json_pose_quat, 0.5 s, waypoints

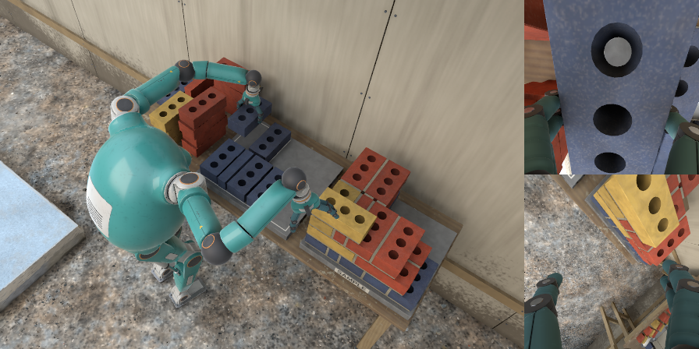R 310 -595 467, 26 -26 -93, 85 -39 35, 126, tips 0 -75 146, 12 74 147, -12 74 147. L 609 122 190, -2 7 -100, 24 -97 -7, 96, tips 0 61 146, 12 -53 147, -12 -53 146. Base. Camera -315 -1028 1704, 40 44 -80, 78 -63 4
{"right": {"position": [0.310, -0.595, 0.467], "rotation": [0.181, 0.833, 0.521, 0.043], "gripper": 0.126, "thumb": [0.000, -0.075, 0.146], "index": [0.012, 0.074, 0.147], "middle": [-0.012, 0.074, 0.147]}, "left": {"position": [0.609, 0.122, 0.190], "rotation": [0.034, -0.992, -0.119, 0.006], "gripper": 0.096, "thumb": [0.000, 0.061, 0.146], "index": [0.012, -0.053, 0.147], "middle": [-0.012, -0.053, 0.146]}, "base": [0.000, 0.000, 0.000]}

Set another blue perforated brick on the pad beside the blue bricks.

{"right": {"position": [0.308, -0.596, 0.467]}, "left": {"position": [0.607, 0.122, 0.163], "rotation": [0.032, -0.992, -0.119, 0.005], "gripper": 0.081, "thumb": [0.000, 0.021, 0.143], "index": [0.012, -0.021, 0.144], "middle": [-0.012, -0.020, 0.143]}}
